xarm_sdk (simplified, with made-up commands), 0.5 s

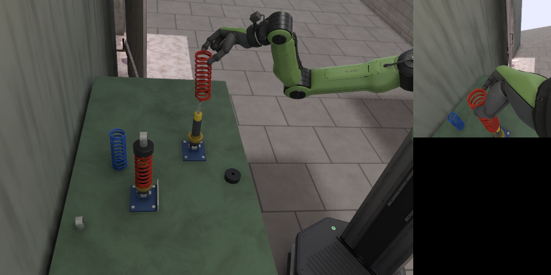R 582 -514 416, 72 -11 -68, -16 -99 0, 27, tips 15 18 124, 15 75 125, 6 45 62, -10 43 56. Base. Camera 1123 253 916, -46 -60 -66, -85 52 11
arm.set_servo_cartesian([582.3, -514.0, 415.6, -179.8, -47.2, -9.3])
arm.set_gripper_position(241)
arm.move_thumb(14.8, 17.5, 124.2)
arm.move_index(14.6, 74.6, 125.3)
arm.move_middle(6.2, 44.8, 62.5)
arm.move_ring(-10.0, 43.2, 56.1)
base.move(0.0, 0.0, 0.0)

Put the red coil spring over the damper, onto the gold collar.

arm.set_servo_cartesian([570.0, -531.0, 416.2, -180.5, -47.0, -11.7])
arm.set_gripper_position(107)
arm.move_thumb(19.0, 45.7, 117.0)
arm.move_index(18.2, 48.2, 117.3)
arm.move_ring(-10.0, 43.3, 56.1)
base.move(0.2, 0.0, 0.0)
